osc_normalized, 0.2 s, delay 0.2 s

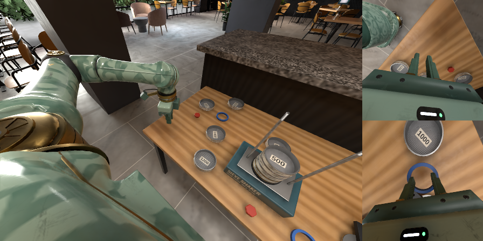R 588 -503 81, 23 -12 -97, -45 -89 1, 41. L 409 327 174, 0 0 -100, 87 50 0, 18. Base. Camera 159 50 575, 51 43 -74, 64 -77 0

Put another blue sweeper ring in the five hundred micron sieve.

[0.000, 0.000, 0.000, 0.000, 0.000, 0.000, 0.20, 0.000, 0.000, 0.000, 0.000, 0.000, 0.000, 0.66, 0.009, 0.024, -0.018]
